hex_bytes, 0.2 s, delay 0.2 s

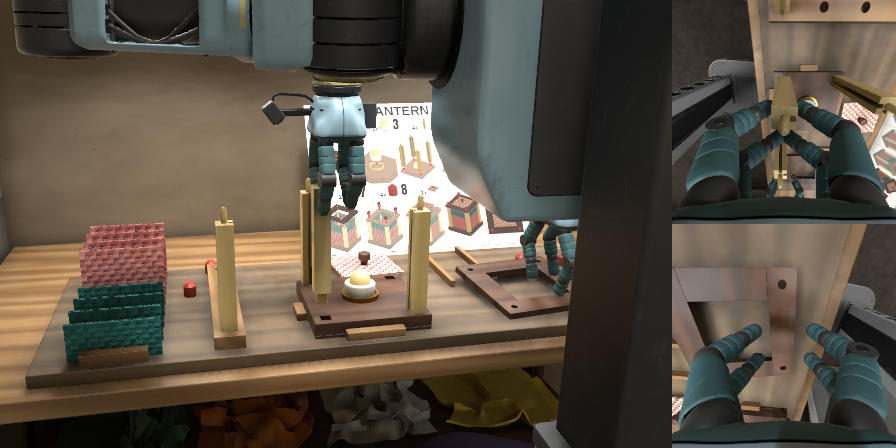R 318 346 908, -1 100 2, 33 2 -94, 46, tips 19 -31 131, 19 31 131, -19 31 131, -19 -31 131. L 0 215 833, -1 100 1, -20 -1 98, 16, tips 18 16 131, 19 -16 131, -19 -6 128, -19 6 128. Base. Camera 414, 0 28 96, 100 0 0

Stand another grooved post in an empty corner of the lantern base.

80080080080080080097A8008008008008008008008008008008008007FF7FB805800800800FD280082280B8007E08138007E580780082880E800800800
